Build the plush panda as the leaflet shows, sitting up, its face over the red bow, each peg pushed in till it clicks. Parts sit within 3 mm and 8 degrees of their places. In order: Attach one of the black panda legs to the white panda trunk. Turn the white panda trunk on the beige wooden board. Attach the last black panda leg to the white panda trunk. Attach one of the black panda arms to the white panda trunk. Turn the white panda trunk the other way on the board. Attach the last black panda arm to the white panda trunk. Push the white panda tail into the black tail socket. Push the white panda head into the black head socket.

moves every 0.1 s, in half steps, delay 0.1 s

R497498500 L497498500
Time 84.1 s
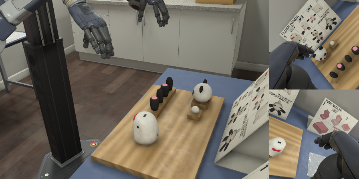C529 R470569444500600500573500432096t515488623i521606624m504606625r487607622l472604602e386557441 L515570525500600500427500568096t515512623i521394624m504394625r487393622l472396602e504563608

B501496503
L499500502 B505486512
B510473523
R493502492 B514462533
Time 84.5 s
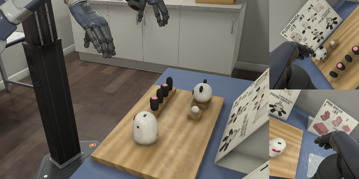C529 R471568443500600500575500434096t515488623i521606624m504606625r487607622l472604602e386557439 L514570525500600500425500566096t515512623i521394624m504394625r487393622l472396602e502563607

B517452541
B520446546
L496498499 B522444548
B521445548
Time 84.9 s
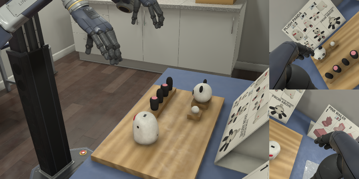C529 R476569430500600500583500444096t515488623i521606624m504606625r487607622l472604602e392558418 L508570517500600500417500557096t515512623i521394624m504394625r487393622l472396602e488563598

B519450545
B516457538
B512467528
B507480517
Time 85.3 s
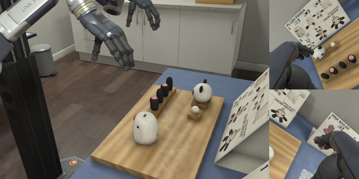C529 R484569419500600500589500455096t515488623i521606624m504606625r487607622l472604602e403557396 L504570509500600500411500545096t515512623i521394624m504394625r487393622l472396602e472563588

B503492507
hold
hold
hold
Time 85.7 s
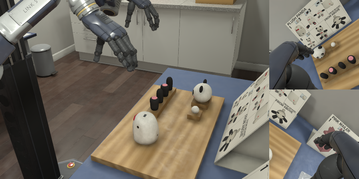C529 R485568419500600500590500457096t515488623i521606624m504606625r487607622l472604602e406557391 L504570510500600500410500544096t515512623i521394624m504394625r487393622l472396602e469563585

hold
hold
hold
hold
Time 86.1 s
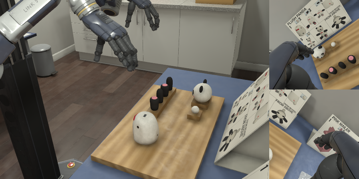C529 R485569418500600500590500457096t515488623i521606624m504606625r487607622l472604602e406557391 L504570509500600500410500544096t515512623i521394624m504394625r487393622l472396602e469563585

hold
hold
R499502502 L499502502
R498512499e500512500 L498512499e501512498
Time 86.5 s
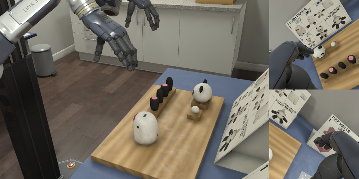C529 R485569419500600500590500457096t515488623i521606624m504606625r487607622l472604602e406557391 L504570509500600500410500544096t515512623i521394624m504394625r487393622l472396602e469563585

R497524497e501524498 L497524497e503524500
R497534500e503536500 L497534500e504536498
R499542502e502542501 L499542502e500544500
R499550502e497548503 L499550502e493548499
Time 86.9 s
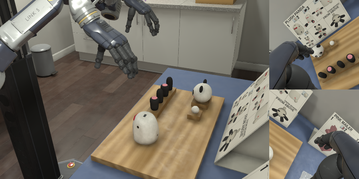C529 R485575418500600500590500457096t515488623i521606624m504606625r487607622l472604602e406562391 L504577509500600500410500544096t515512623i521394624m504394625r487393622l472396602e469568585

R497550500e495548503 L497550500e493546499
R496544502e499544502 L497542500e497542500
R496540502e500540500 L497538500e501540498
R497536500e501538498 L497536500e504538498
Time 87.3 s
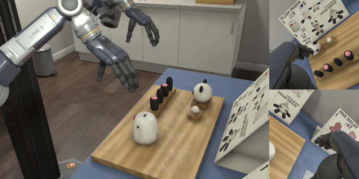C529 R485587419500600500590500457096t515488623i521606624m504606625r487607622l472604602e405575392 L504588509500600500410500544096t515512623i521394624m504394625r487393622l472396602e468580585

R498536499e501538498 L497538500e503540500
R497540500e502540501 L497540500e501540498
R497542500e500542500 L497540500e500540500
R497536500e503538500 L497536500e503538500
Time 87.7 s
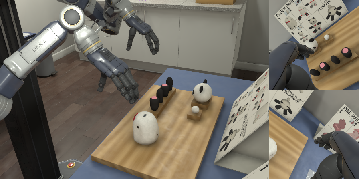C529 R485595419500600500590500457096t515488623i521606624m504606625r487607622l472604602e405581391 L504596509500600500410500544096t515512623i521394624m504394625r487393622l472396602e468587585

R497534500e503538500 L497536500e504538498
R499538502e503540500 L497540500e501540498
R499540502e500540500 L499540502e501540498
R497540500e500540500 L499538502e501540498
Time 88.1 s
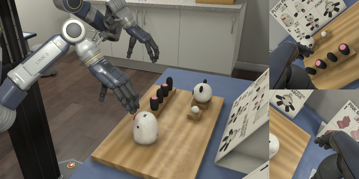C529 R485604419500600500590500457096t515488623i521606624m504606625r487607622l472604602e405592391 L504606509500600500410500544096t515512623i521394624m504394625r487393622l472396602e468598585

R497540500e500540500 L497538500e503540500
R497536500e503538500 L497536500e506538499
R497528500e507534498 L497528500e511532499
R499516502e507522498 L498516499e511520499
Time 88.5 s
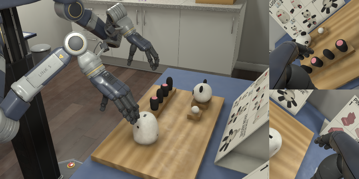C529 R485612418500600500590500457096t515488623i521606624m504606625r487607622l472604602e405601391 L504614509500600500410500544096t515512623i521394624m504394625r487393622l472396602e469606585

hold
hold
hold
hold
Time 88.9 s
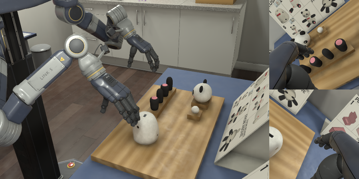C529 R485613419500600500590500457096t515488623i521606624m504606625r487607622l472604602e406602391 L504615509500600500410500544096t515512623i521394624m504394625r487393622l472396602e470607585

hold
R498500499 L499500502
Lr500504501
Li501500500m501500500r500524499l501512505
L497500500i502500500m502500500r501557481l505543504
Li502500500r502558455l507562480
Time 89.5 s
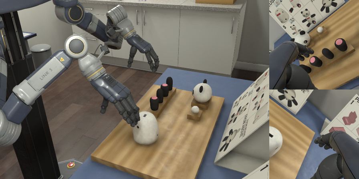C529 R485613418500600500590500457096t515488623i521606624m504606625r487607622l472604602e406602391 L504615509500600500410500544096t515512623i521394624m504394625r487402623l472399604e469607585

Lr502535451l505548456
Lr501510470l502519460
Ll500501477
Lr501500498l501500495
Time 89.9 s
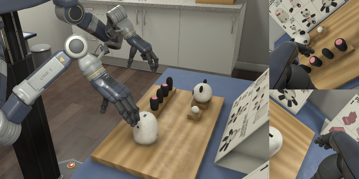C529 R485613418500600500590500457096t515488623i521606624m504606625r487607622l472604602e406602391 L504615509500600500410500544096t515512623i523394624m506394625r489460572l478462568e469607585

R499500502500496500500 L500500500501500498500t500495501i500509501m500506500r501499495l501500496
R502500507500482500500 L503502497505502497500t500488501i500515501m500512500
R507500511500466500500 L507504495509504495500t500488501i501513500m500512500l500499498
R513502516500448500500 L512508492515504491500t500487500i501511500m500512500
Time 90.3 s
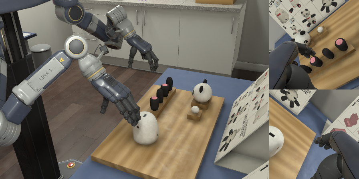C529 R486613419500600500594500465096t515488623i521606624m504606625r487607622l472604602e405602391 L505615509501600503410500545084t515503624i523407625m506403625r491460566l479461560e471606584

R517502521500434500500 L516510490517504488500t500488500i500510500m500512500
R517502521501430498500e493490489 L517512488518506487500t500489500i500506500m500511500
R518502522501428498500 L517512488520506488500t500495500i500504500m500505500
R518502522501428498500 L517512488520506488500t499500500i500501500m501500500
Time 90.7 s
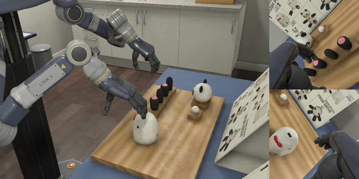C529 R490614424499600500599501513096t515488623i521606624m504606625r487607622l472604602e404600389 L509618507510598516412501548057t515489624i524417625m506417625r491460566l479461560e477603581

R518502522501430498500 L517512488520506488500t500493500i500505500m500503500r500500499l500500499
R518504522501430498500 L516512490518506487500t500501500i500501500m500501500r499500500l501500500
R517504524500430500500 L516512490518506487500t501493500i500504500m500505500r500500499l500500499
R517502524500430500500 L516514490520506488500t500501500i500498500m500501500r500500501l500500501
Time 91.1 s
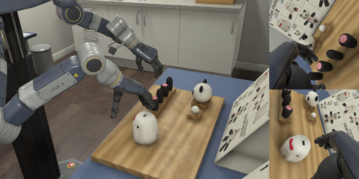C529 R494615428499600500578500563096t515488623i521606624m504606625r487607622l472604602e411596390 L513620505520593530415502552052t515487624i524421625m506419625r490460566l479461559e483599577

R518502522500428500500e556466514 L516514490520506488500
R517502521500428497500 L516514490518506487500i500498500m500498500
R517502521500430497500 L515514491518506487500m500499500
R517504521500430500500 L515516491520506488500e521482481
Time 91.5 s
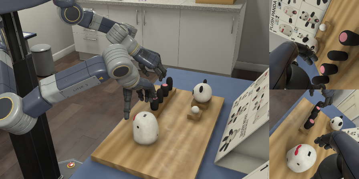C529 R499615433500600500534500594096t515488623i521606624m504606625r487607622l472604602e424589394 L518624503530586542417502556053t515487624i524419625m506419625r490460566l479461560e487596572

R517504521500430500500 L515516491520506488500
R517504521500430500500 L515518491518506487500l500500499
R513504518498434499500 L512520492517506488500
R509504515498446499500 L508516493513506493500
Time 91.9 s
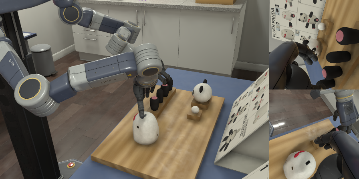C529 R502616437499600500488500599096t515488623i521606624m504606625r487607622l472604602e436582402 L521627501539576551420501560053t515487624i524419625m506419625r490460566l479461560e490593568

R505504509500464500500 L505510497509504495500
R500500503500482500500 L501504498
R497500500
hold
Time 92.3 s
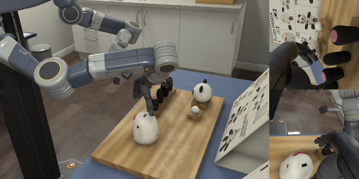C529 R504617439499600500460499592096t515488623i521606624m504606625r487607622l472604602e444577411 L524629501544571556421500562053t515487624i524419625m506419625r490460566l478461559e491593566

hold
hold
hold
R494498501 L496498499
hold
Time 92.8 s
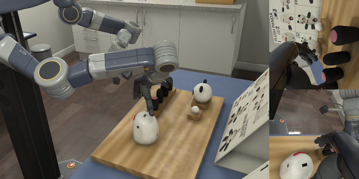C529 R504617439499600500460500592096t515488623i521606624m504606625r487607622l472604602e444577411 L523629501544571556421500562053t515487624i524419625m506419625r490460566l478461559e491593566

hold
R496498499
hold
R497500500 L499500502
R499522502 L503512505
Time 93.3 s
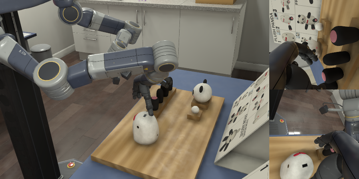C529 R504617439499600500460500592096t515488623i521606624m504606625r487607622l472604602e444577410 L523629500544571556421500562053t515487624i524419625m506419625r490460566l478461559e491593566

R500552500 L510528513
R500568500e500520510 L515536520
R500570503500498497500e500520510 L517538524
R499560502 L514530521
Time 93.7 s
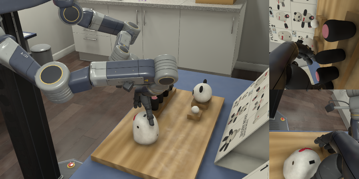C529 R505631439500600500459500591096t515488623i521606624m504606625r487607622l472604602e444582412 L527637504544571556421500562053t515487624i524419625m506419625r490460566l478461559e489595570

R497546500 L510520516
R496526499 L505510509
hold
hold
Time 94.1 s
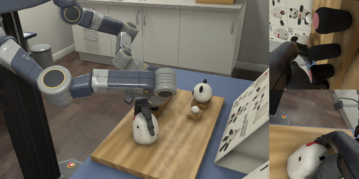C529 R504637439500600500459500591096t515488623i521606624m504606625r487607622l472604602e443584413 L528640507544571556421500562053t515487624i524419625m506419625r490460566l478461559e487595573

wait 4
L498498499
hold
hold
Rt500501501i500499501m500498500r500498500l500499501 Lt500498500i500502500m500502500
Rt500505501i500495501m500495500r500495500l500497502 Lt500495500i500505500m500505500
Ri500494501m500495500r500495500 Li500505500m500505500
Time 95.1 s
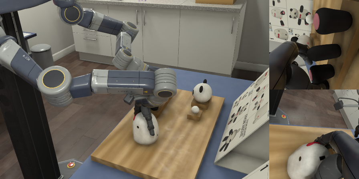C529 R505637439500600500459500591096t515489623i521604625m504605625r488605622l472604603e443584413 L528640507544571556421500562051t515486625i524420625m506420625r490460566l478461559e487595573

Rt500508501i500493501m500495500r500495500l500497501 Lt500495500i500505500m500505500
Rt500507500i500494500m500495500r500495500l500497502 Lt500496500i500505500m500505500
Rt500506500i500501500m500495500r500495500l500499501 Lt500496500i500505500m500505500
Rt500505500i500502500m500495500r500495500l500501500 Lt500496500i500505500m500505500
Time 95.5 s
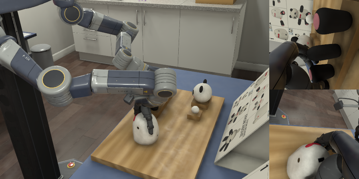C529 R504637440500600500459500591084t515499624i521598625m504598625r488597622l472600605e443584413 L528640507544571556421500562037t515480625i524428625m506428625r490460566l478461559e487595573

Rt500506500m500499500r500495500l500498501 Lt500499500i500505500m500505500
Rt500506500r500495500l500496502 Lt500501500i500505500m500500499
Rt500503500i500498500m500499500r500499500l501495502 Lt500497499i500501499m500502499
Rt500513500i500492501m500494500 Lt501484497i499504499m500506498r500500498l500500499
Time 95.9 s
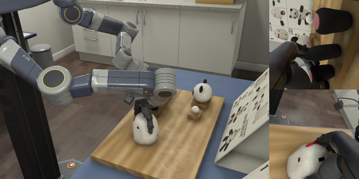C529 R505637439500600500459500591081t515503624i521599625m504598625r488592622l472596607e443584413 L529640506544571556421500562035t515481625i524432625m506430625r490460566l478461559e487595573

Rt501524499i499487502m500490500l500498501 Lt502474493i499509497m500511496r500500497l501500497
Rt501530498i499485502m500489500 Lt502470491i498513496m500514495r500500497
R496496499500512500500i499485502 L497482500i498514496m499515495r500500497l501499497e508488496
R494494498500526500500t502530497i499483501m501487500r500498500l500498501 L498460499r500500497e512480497
